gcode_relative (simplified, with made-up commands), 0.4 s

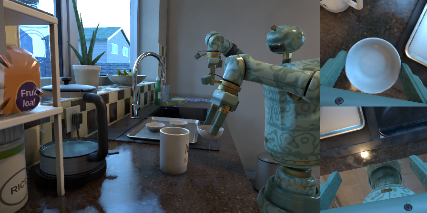R 447 3 218, 0 0 -100, 0 -100 0, 110. L 452 461 92, 35 10 -93, 23 -97 -1, 83. Camera 475 1166 267, 20 -97 -16, -98 -21 3

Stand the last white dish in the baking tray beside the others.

T2 G91 G1 X57.6 Y-66.7 Z-0.7 A0.3 B-0.2 C-15.1 S73.4
